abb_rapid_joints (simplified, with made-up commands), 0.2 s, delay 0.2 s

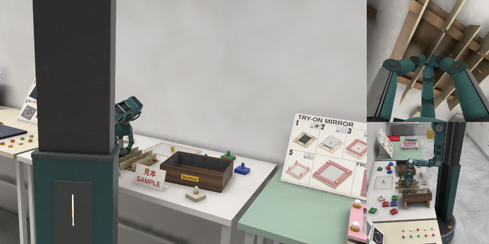R joints 27 -9 107 40 -88 91, 361 -64 36, 13 -7 -99, -49 -87 0, 4, tips 0 -13 153, 7 4 153, -9 5 153. Torso joints 823. Base. Camera -1104 -286 538, 97 -3 -23, -1 -100 6
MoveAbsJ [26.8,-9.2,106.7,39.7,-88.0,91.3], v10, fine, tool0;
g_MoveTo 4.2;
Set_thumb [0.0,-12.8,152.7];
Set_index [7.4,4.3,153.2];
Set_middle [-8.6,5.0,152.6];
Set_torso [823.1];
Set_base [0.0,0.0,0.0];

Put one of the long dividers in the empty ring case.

MoveAbsJ [27.5,-9.2,110.9,39.6,-91.0,94.2], v100, fine, tool0;
g_MoveTo 5.9;
Set_thumb [0.0,7.6,142.6];
Set_index [-11.6,-6.7,138.7];
Set_middle [11.1,-7.4,138.3];
